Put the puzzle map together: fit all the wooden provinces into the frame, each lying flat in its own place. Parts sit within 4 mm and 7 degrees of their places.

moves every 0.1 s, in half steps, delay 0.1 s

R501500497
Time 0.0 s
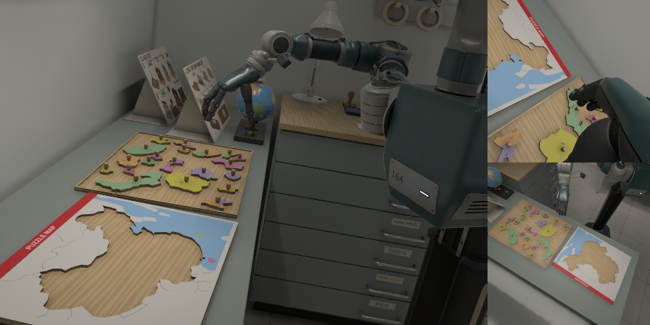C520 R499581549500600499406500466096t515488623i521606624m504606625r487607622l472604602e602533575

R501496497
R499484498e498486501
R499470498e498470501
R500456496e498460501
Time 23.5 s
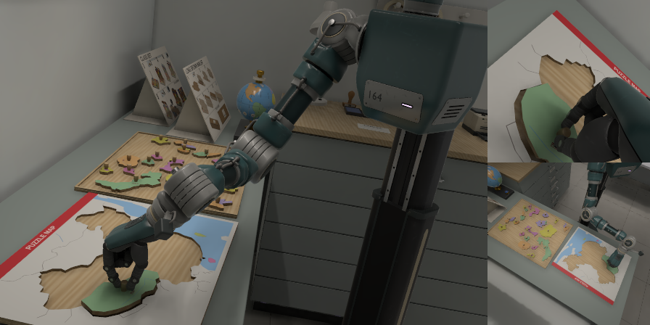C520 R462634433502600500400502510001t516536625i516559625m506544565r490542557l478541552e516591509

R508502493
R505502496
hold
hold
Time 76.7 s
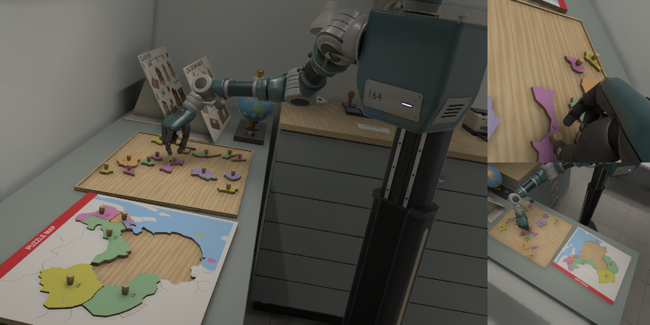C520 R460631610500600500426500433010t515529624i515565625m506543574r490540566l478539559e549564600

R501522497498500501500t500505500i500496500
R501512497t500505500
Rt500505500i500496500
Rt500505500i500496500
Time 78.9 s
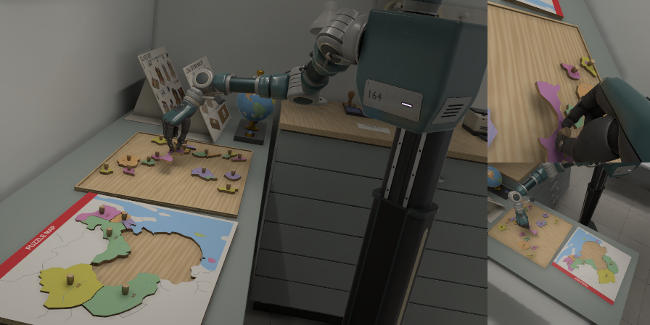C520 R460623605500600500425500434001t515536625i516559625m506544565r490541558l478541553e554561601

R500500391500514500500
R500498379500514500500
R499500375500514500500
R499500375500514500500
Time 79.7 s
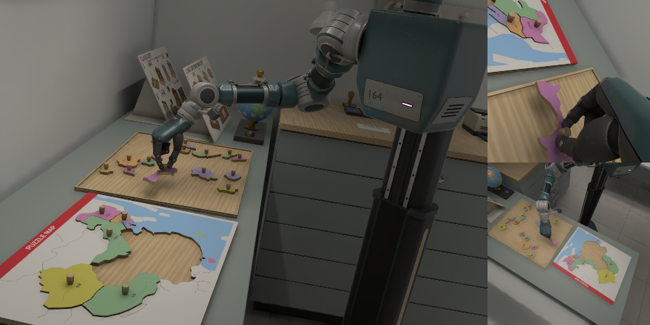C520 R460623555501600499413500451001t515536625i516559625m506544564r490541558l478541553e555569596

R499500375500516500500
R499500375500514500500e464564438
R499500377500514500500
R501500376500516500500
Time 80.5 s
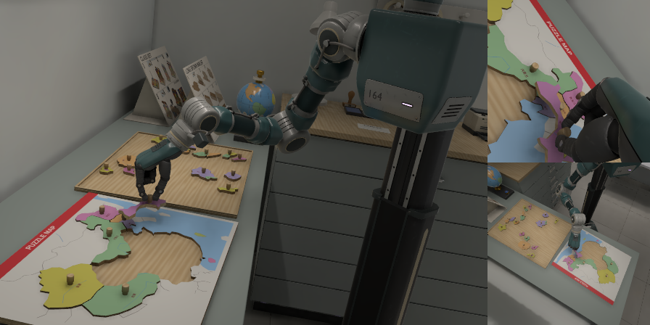C520 R459623501501600499404501471001t515536625i516559625m506544564r490541558l478541553e539594563

R501498376500514500500
R502500380500514500500
R504500392500512500500
R505498408500510500500
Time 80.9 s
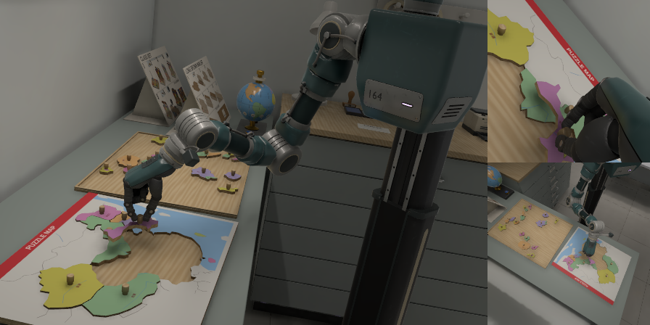C520 R459623475502600500402502482001t515536625i516559625m506544564r490541558l478541553e533600539

R503502436500508500500
R501510464
R502520485498502501500
R503526497
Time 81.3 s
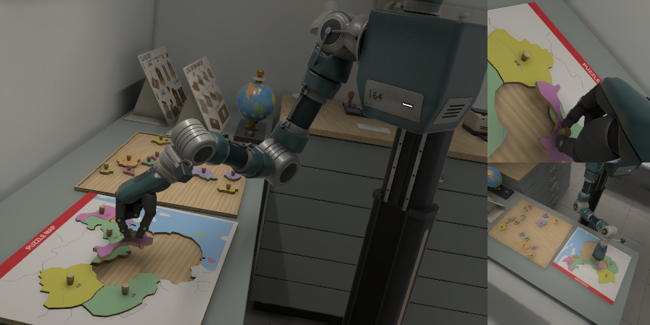C520 R459625463502600500401502486001t515536625i516559625m506544564r490541558l478541553e532600530

R504526501
R502520499
R502510499
hold
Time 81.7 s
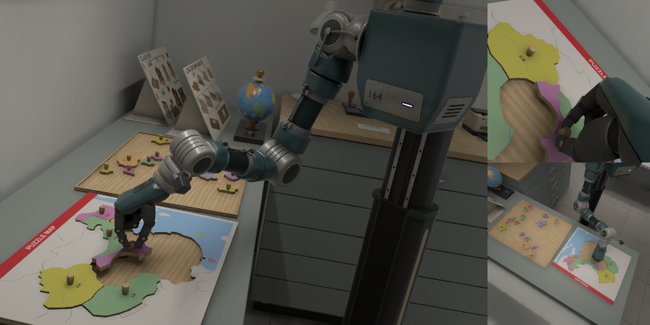C520 R459630463502600499401502487001t515536625i516559625m506544564r490541558l478541553e533600530

hold
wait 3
R503498501
R503498503
hold
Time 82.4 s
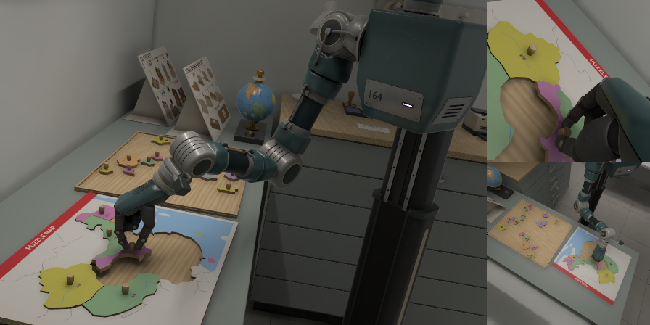C520 R459630463502600499401502487001t515536625i516559625m506544564r490541558l478541553e534601531

hold
hold
R502502499497500505500
R502506499496500508500
R504508499
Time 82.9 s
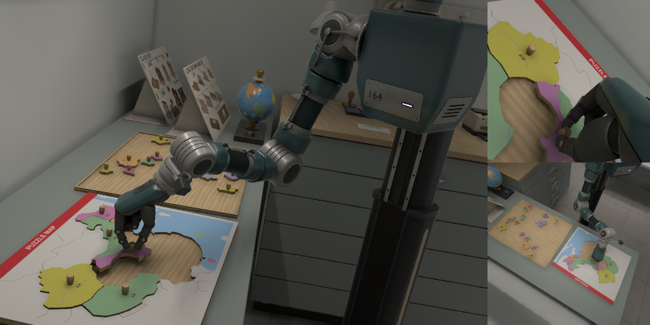C520 R459630463500600498401499487001t515536625i516559625m506544564r490541558l478541553e535601532

R504508499
R502506499498500501500
R501504502
R500502500
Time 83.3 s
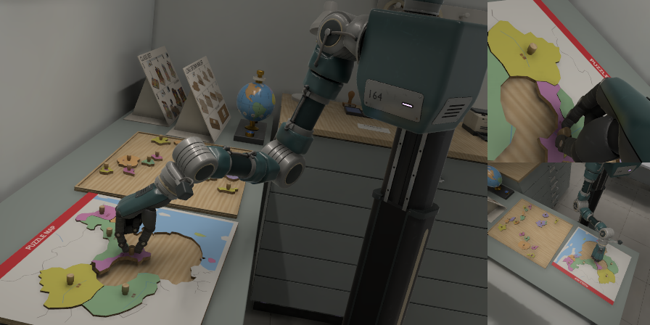C520 R459632463499600496401498487001t515536625i516559625m506544564r490541558l478541553e536601532

R499502498
R499502498
R500504500
R499504503
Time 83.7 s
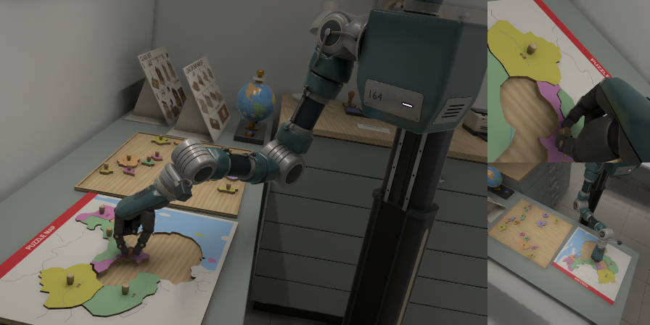C520 R459633463499600496401498487001t515536625i516559625m506544564r490541558l478541553e535601532

R499504503
R498502501
hold
hold
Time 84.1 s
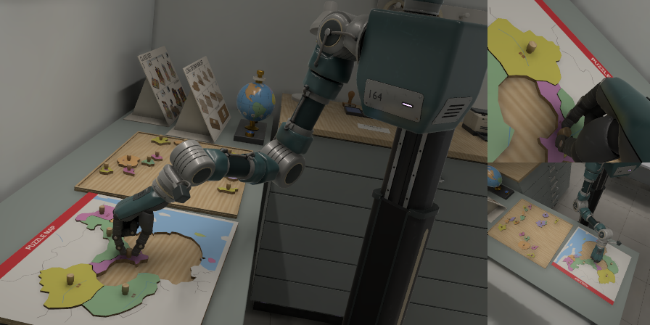C520 R458634463498600496401498487000t515536625i516559625m506544564r490541558l478541553e535601532

hold
Rt500504499i500496499
R504498499t500499500i500499500
Ri500501500
R502496499t500498500i500502500
R503490501t500498500i500503500
R503480501t500497500
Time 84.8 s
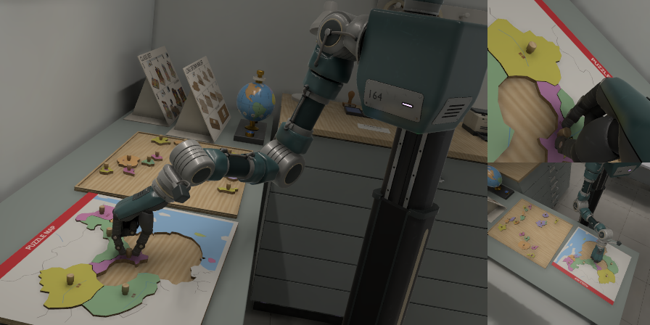C520 R458633463499600496401498487004t515534625i516561626m506544564r490541558l478541553e535601532

R502466499t500495500i499503500m500499503r500500502l500499502
R503456501m500499505r500500504l501498503
R500462513500504500500m500500504r500499503l501498503
R494472529500508500500m500500502r500500502l501498503
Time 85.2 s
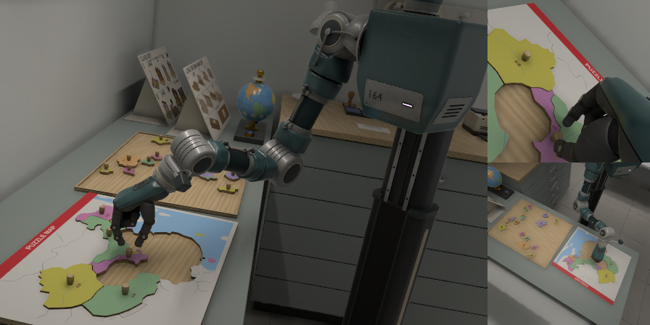C520 R458626463498600496401498487009t515529625i515565626m507543568r490541561l479539555e534600532

R490484555502516499500m500500502r500500502l500500502
R485494580502522499500m500500502r500500502l500500502
R480498598500528500500m500500502r500500502e508498546
R478500610500532500500m500500502r500500502l500500502
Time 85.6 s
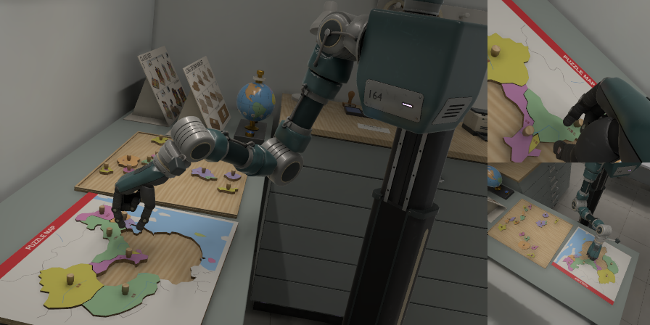C520 R455624477499600497400499500010t515529625i515565626m507543570r490541563l479539558e535600539

R475500615502532499500m500500502r500500502
R474500613502532499500m500500502
R476498612502532499500m500500502r500499501
R477498614502534499500
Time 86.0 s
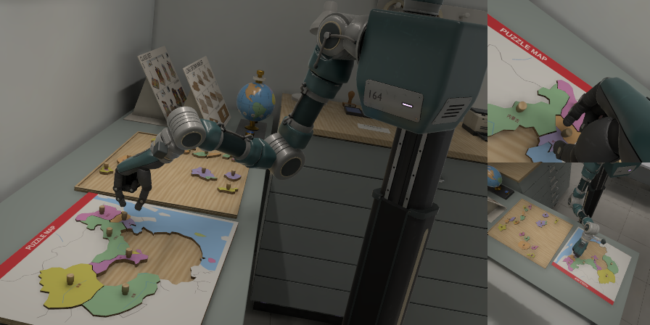C520 R449624502498600497403499524010t515529625i515565626m507543572r490541565l478539559e537599547

R477498614502534499500m499501502e500490534
R477500614502532499500
R477498614500532500500
R477498614501532502500
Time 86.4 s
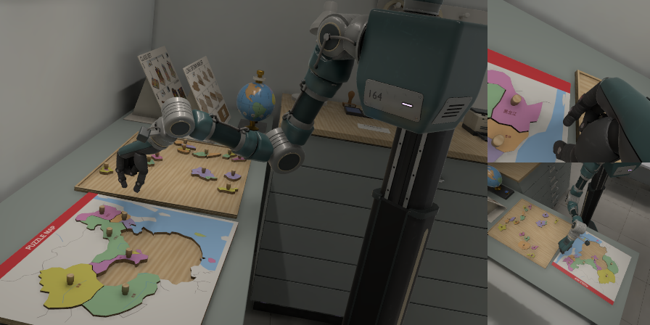C520 R443624527499600498412500547010t515529625i515565626m506544574r490540566l478539559e538598553

R476498612503532501500
R476498612502534499500
R474498613502534499500e474484523
R476498612502532499500
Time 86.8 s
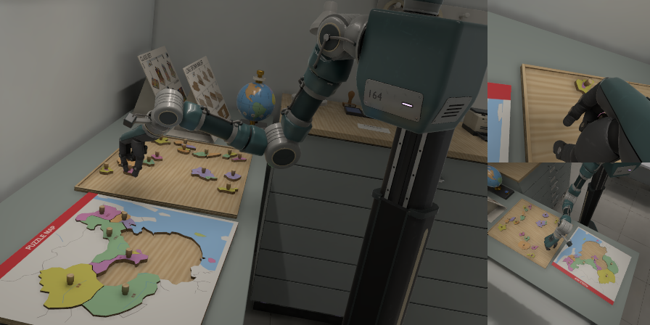C520 R437624552499600498426500568010t515529625i515565626m506544575r490540566l478539559e534595557

R477498614503532501500
R477498614503532501500
R476498612502532499500
R476498610502532499500
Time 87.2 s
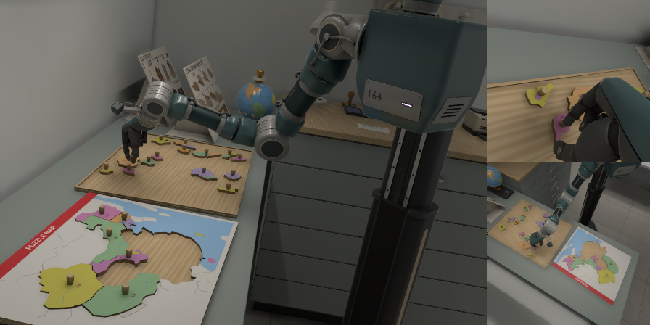C520 R431624577499600500444500583010t515529625i515565626m506544575r490540566l478539559e527591561

R480504598503530501500
R484508583503524501500e462472518
R491510557502516499500
R496510535501510502500
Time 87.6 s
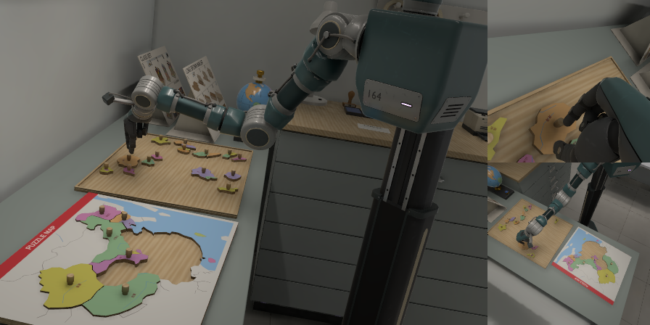C520 R426626597499600500462499593010t515529625i515565626m506544575r490540566l478539559e519585564

R500508515501506502500
hold
hold
hold
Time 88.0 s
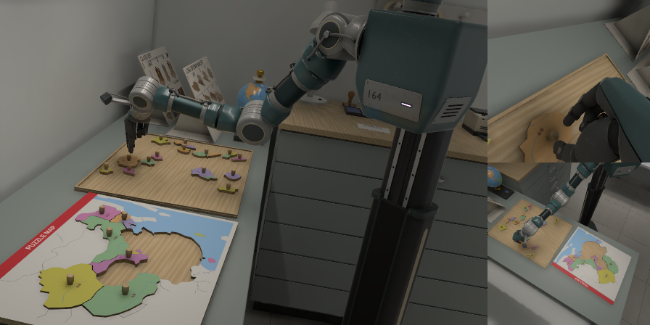C520 R426627600499600501466499594010t515529625i515565626m506544575r490540566l478539559e519585564

R502508499
R500516500
R500524500
R500526500500500500500t501504500i501496500
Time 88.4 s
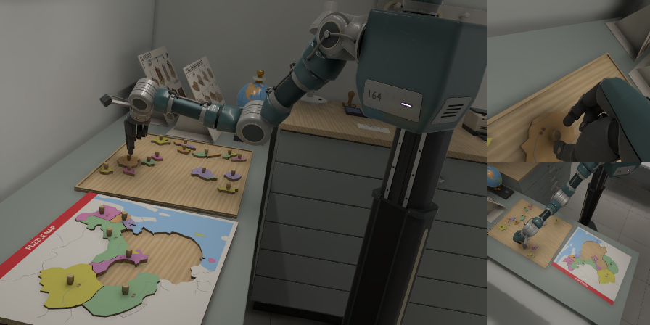C520 R425630600499600501465499594010t515529625i515565626m506544575r490540566l478539559e518585564

R504522499t501506500i501494500
R504512499t500506500i500494500
Rt500506500i500494500
Rt500501500
